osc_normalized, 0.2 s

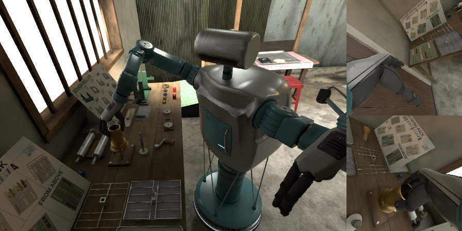R 582 -158 152, -1 -1 -100, 99 10 -1, 43, tips 15 17 124, 22 76 125, 4 75 125. L 327 441 306, 0 0 -100, -100 0 0, 96, tips 15 12 123, 21 -106 124, 4 -106 125. Base. Camera 631 523 642, -36 -74 -56, -88 47 -6

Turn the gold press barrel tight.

[0.002, 0.001, 0.000, 0.001, -0.010, -0.671, 0.41, 0.000, 0.000, 0.000, 0.000, 0.000, 0.000, 0.000, 0.000, 0.000, 0.000, 0.000, 0.000, 0.000, 0.000, 0.000, -1.00, 0.000, 0.000, 0.000, 0.000, 0.000, 0.000, 0.000, 0.000, 0.000, 0.000, 0.000, 0.000]
